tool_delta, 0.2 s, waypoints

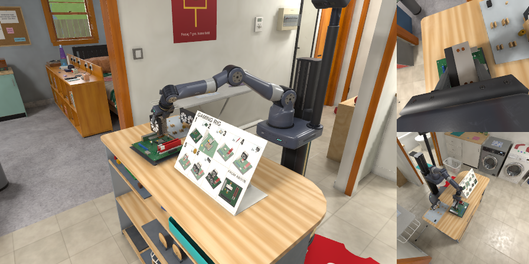R -230 503 1268, -40 79 46, 76 1 65, 52. Base. Camera 666, -1 42 91, 100 2 0

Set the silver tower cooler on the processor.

R500501501500500500490 B500500500
